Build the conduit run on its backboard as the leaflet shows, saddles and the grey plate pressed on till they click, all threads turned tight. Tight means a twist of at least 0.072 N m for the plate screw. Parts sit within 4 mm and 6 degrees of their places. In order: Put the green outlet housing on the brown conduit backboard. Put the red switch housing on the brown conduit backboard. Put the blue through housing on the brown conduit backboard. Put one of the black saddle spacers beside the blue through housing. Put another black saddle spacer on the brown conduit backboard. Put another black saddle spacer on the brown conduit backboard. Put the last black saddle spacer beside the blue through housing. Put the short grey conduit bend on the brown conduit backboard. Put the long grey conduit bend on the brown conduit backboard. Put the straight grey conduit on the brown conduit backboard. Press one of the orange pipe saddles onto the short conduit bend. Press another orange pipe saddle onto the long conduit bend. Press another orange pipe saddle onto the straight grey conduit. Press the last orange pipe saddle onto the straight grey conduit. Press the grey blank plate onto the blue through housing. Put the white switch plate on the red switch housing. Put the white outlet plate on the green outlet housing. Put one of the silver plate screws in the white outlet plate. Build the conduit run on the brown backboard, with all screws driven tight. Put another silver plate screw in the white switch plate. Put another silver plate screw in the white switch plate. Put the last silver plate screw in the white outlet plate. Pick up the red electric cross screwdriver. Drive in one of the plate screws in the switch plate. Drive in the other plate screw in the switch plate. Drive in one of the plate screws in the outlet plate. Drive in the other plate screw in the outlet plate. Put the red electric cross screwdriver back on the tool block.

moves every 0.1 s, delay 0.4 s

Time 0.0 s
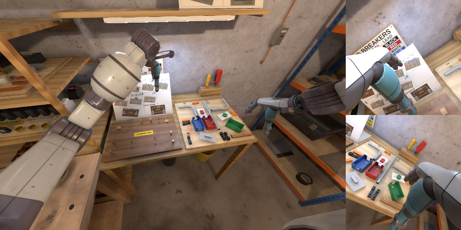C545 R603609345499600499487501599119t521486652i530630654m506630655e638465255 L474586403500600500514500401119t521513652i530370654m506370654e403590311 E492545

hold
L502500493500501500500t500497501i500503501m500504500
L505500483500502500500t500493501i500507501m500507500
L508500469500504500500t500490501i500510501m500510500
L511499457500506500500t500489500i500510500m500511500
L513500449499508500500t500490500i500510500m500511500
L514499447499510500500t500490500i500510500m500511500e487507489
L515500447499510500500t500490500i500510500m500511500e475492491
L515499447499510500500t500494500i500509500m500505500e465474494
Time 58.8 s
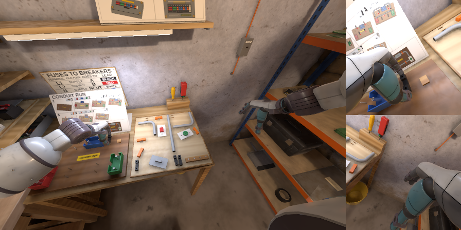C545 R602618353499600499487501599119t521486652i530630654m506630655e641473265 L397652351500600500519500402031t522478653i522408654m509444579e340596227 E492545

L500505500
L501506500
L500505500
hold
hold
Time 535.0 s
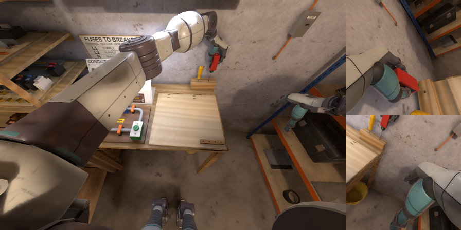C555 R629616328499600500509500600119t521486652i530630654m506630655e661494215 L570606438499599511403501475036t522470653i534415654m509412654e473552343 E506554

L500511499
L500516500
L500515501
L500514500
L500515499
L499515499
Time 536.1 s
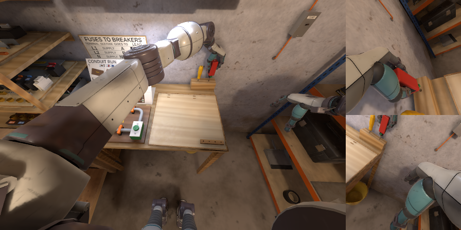C555 R629616328499600500509500600119t521486652i530630654m506630655e660494215 L570617438499599510403501475036t522470653i534415654m509412654e474558342 E506554

hold
Lt501480495i498512497m500509497
Lt500501500i500501500m500501500
Li500499500m500499500
L500500500
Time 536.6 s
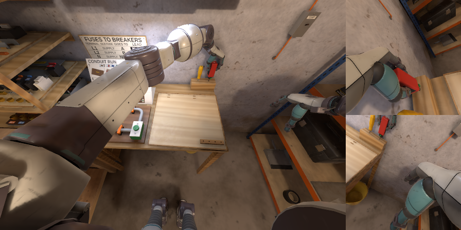C555 R629616329499600500509500600119t521486652i530630654m506630655e661494215 L569620438499599511403501475036t522470653i534415654m509412654e475558342 E506554

L500500500t500499500i500499500m500499500
Li500499500m500499500
Lt500504500i500495500m500495500
Lt500509500i500490500m500490500
hold
Lt500505500i500495500m500496500
Lt500501500m500501500
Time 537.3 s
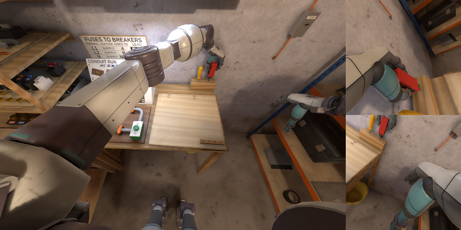C555 R629616329499600500509500600119t521486652i530630654m506630655e661495215 L570619438499599511403501475041t522473653i534413655m509409654e475558342 E506554

Lt500499500m500503500
L500494500
L500484500
L500473500
L500467500
L500469496
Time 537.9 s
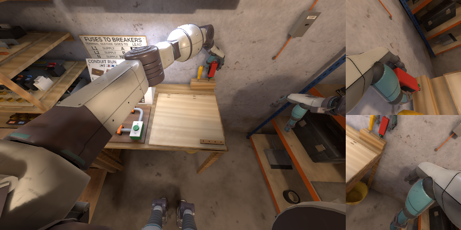C555 R629616329499600500509500600119t521486652i530630654m506630655e661494215 L570619438499599511403501475058t522481653i534404655m509402655e475558342 E506554

L500473491e483485506
L498481480
L496487466
L494492454
L494494446499500500500
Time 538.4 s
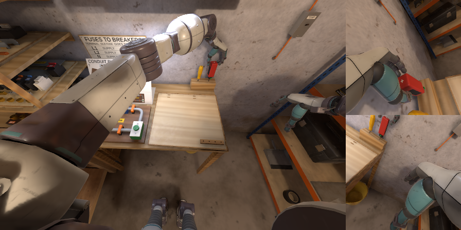C555 R629616329499600500509500600119t521486652i530630654m506630655e661494215 L570607438499599511403502475056t522480653i534404655m509403655e472553343 E506554

L495494443e454494502
L496496442499500500500e460492501
L495497443e465493499
L495498443e470495498
L495497443e474495498
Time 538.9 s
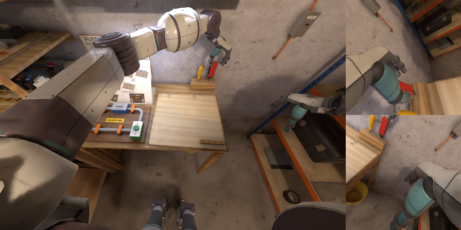C555 R630616328499600500509500600119t521486652i530630654m506630655e661494215 L568601420498599512403501475056t522480653i534404655m509403655e450550347 E506554

L495499443e478496498
L495499447e482497498
L497498455e486496498
L498499470
L500501492
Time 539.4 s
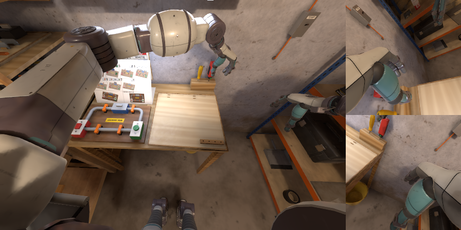C555 R629616329499600500509500600119t521486652i530630654m506630655e661495215 L565599392498599512403501475056t522480653i534404655m509403655e433547347 E506554

L502501516
L503503535
L504506540
L503510532
L502510518e506503501
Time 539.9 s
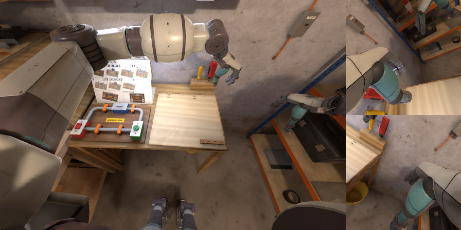C555 R629616329499600500509500600119t521486652i530630654m506630655e661495215 L564598374498599512403501475056t522480653i534404655m509403655e426545346 E506554

L500505507
hold
hold
hold
hold
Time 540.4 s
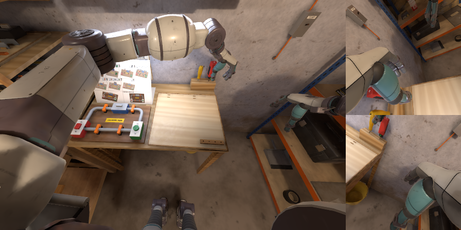C555 R629616328499600500509500600119t521486652i530630654m506630655e660494214 L565602388498599510403501475056t522480653i534404655m509403655e431548346 E506554

hold
hold
hold
hold
hold
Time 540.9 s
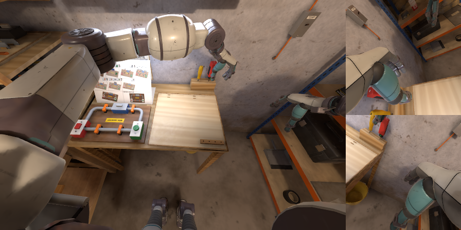C555 R629616328499600500509500600119t521486652i530630654m506630655e661494215 L565602388498599511403501475056t522480653i534404655m509403655e431548346 E506554

hold
hold
hold
hold
hold
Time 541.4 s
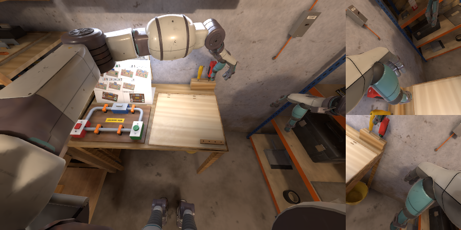C555 R629616329499600500509500600119t521486652i530630654m506630655e661494215 L565602388498599511403501475056t522480653i534404655m509403655e431548346 E506554

hold
hold
hold
hold
hold
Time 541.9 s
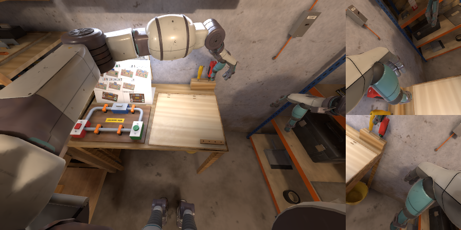C555 R629616328499600500509500600119t521486652i530630654m506630655e660494215 L565602388498599511403501475056t522480653i534404655m509403655e431548346 E506554

done
